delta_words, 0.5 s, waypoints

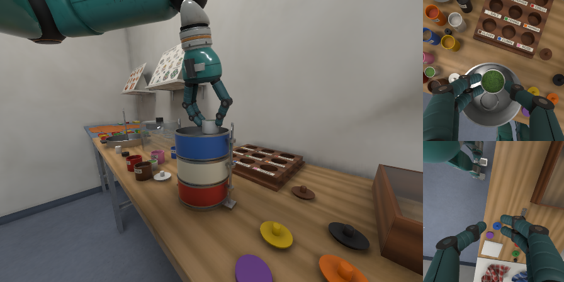R 336 -52 -179, 0 100 -1, 53 1 85, 24, tips 0 -21 145, 12 20 146, -12 20 147. L -6 34 350, 14 96 26, 86 1 -51, 35, tips 0 26 145, 12 -28 147, -12 -23 146. Base. Head 46 14. Camera 231, 0 25 97, 100 0 0

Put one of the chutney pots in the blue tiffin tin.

R right 0 open 1t500500500i500501500m500500500 L down 32 tipaway 0 close 15t500496499i500505499m500502499 E500500
